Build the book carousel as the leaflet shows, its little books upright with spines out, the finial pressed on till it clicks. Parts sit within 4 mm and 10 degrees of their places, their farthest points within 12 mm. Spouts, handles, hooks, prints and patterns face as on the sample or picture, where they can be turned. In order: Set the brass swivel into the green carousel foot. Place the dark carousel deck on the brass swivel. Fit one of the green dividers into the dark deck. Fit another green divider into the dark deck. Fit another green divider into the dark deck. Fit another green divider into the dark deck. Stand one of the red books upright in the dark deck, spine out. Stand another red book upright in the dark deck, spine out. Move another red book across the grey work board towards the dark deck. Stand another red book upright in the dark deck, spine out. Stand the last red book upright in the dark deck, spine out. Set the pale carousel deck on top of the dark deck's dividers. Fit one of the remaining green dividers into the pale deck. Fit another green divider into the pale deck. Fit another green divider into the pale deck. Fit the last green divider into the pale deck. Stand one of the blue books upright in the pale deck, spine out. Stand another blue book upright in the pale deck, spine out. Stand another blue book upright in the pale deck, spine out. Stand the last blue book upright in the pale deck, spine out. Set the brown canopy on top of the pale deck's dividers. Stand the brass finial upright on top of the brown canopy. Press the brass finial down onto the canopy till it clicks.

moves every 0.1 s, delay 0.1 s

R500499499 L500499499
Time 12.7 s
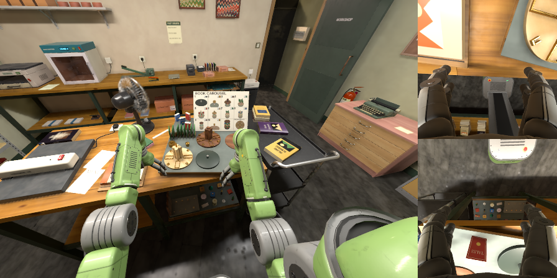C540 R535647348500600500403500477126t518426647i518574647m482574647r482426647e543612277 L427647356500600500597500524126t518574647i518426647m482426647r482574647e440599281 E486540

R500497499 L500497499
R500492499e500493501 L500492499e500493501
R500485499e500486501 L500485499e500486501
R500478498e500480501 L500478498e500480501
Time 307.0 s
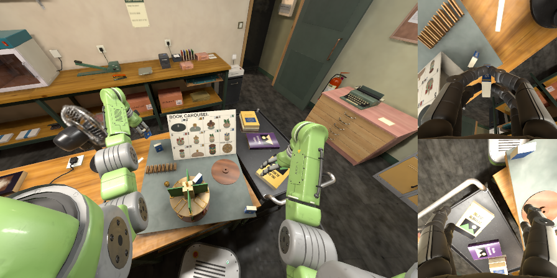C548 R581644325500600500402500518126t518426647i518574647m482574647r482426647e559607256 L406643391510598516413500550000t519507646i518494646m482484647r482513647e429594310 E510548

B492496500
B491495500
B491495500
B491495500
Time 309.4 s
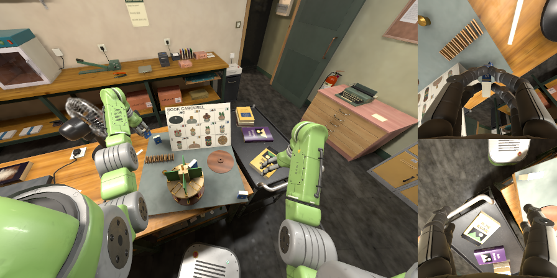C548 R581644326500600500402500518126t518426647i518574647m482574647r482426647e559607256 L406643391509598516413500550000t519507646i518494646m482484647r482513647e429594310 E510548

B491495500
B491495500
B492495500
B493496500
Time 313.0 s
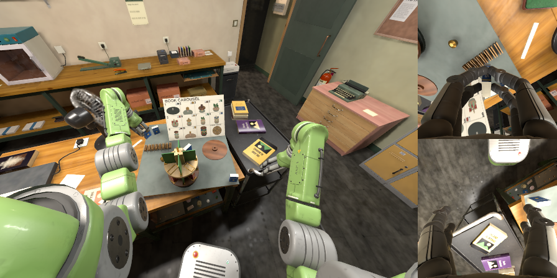C548 R581644326500600500402500518126t518426647i518574647m482574647r482426647e559607256 L406643391510598516413500550000t519507646i518494646m482484647r482513647e429594310 E510548

B491495500
B491495500
B491495500
B491495500
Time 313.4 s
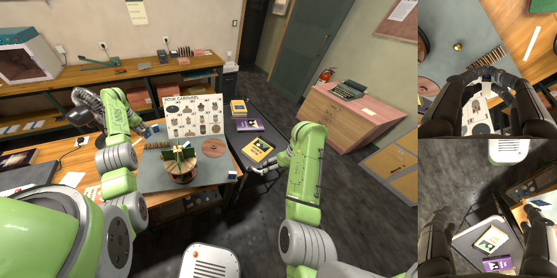C548 R581644326500600500402500518126t518426647i518574647m482574647r482426647e559607256 L406643391509598516413500550000t519507646i518494646m482484647r482513647e429594310 E510548

B492495500
B492496500
B493496500
B494497499
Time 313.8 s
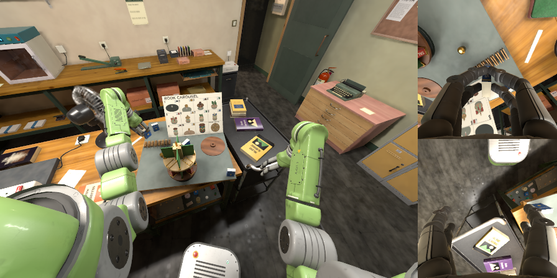C548 R581644326500600500402500518126t518426647i518574647m482574647r482426647e559607257 L406643391509598516413500549000t519507646i518494646m482484647r482513647e429594311 E510548

B496497500
B497498500
B498499500
hold
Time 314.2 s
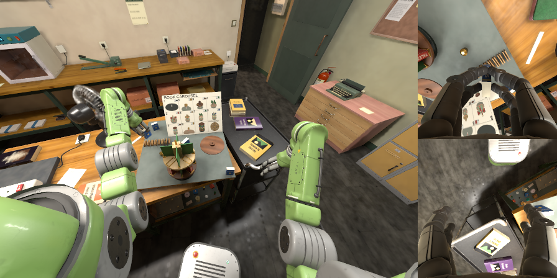C548 R581644326500600500402500518126t518426647i518574647m482574647r482426647e559607257 L406643392509598516413500550000t519507646i518494646m482484647r482513647e429594311 E510548

B499499500
B498498500
B496498500
B495497500
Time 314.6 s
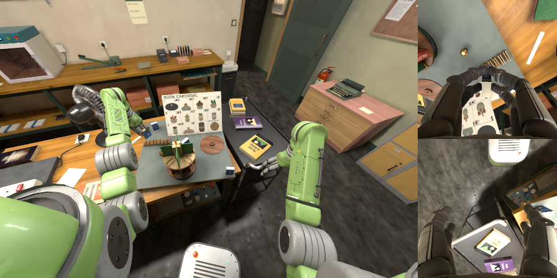C548 R581644326500600500402500518126t518426647i518574647m482574647r482426647e559607256 L406643391510598516413500550000t519507646i518494646m482484647r482513647e429594310 E510548

B493496500
B492496500
B492496500
B492495500
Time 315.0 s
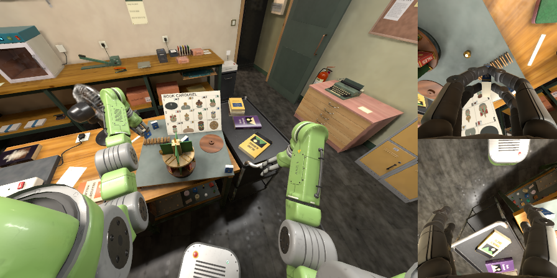C548 R581644326500600500402500518126t518426647i518574647m482574647r482426647e559607257 L406643391509598516413500550000t519507646i518494646m482484647r482513647e429594311 E510548

B491495500
B491495500
B491495500
B492495500
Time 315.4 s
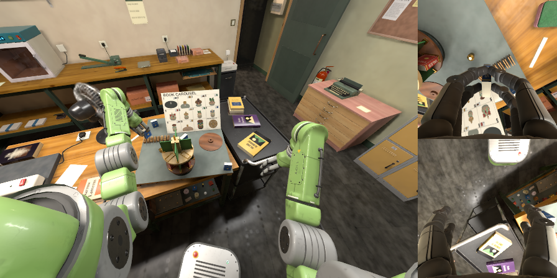C548 R581644326500600500402500518126t518426647i518574647m482574647r482426647e559607256 L406643391510598516413500550000t519507646i518494646m482484647r482513647e429594310 E510548

B492495500
B493496500
B493496500
B494497500
